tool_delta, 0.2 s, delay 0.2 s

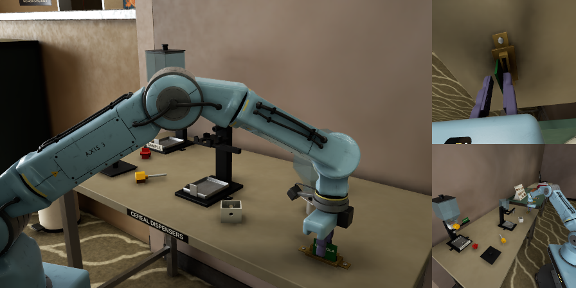R 227 442 690, 0 100 1, 62 0 78, 19. Base. Camera 1202, 0 31 95, 100 0 0

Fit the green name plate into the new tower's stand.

R500497500500500500500 B500500500
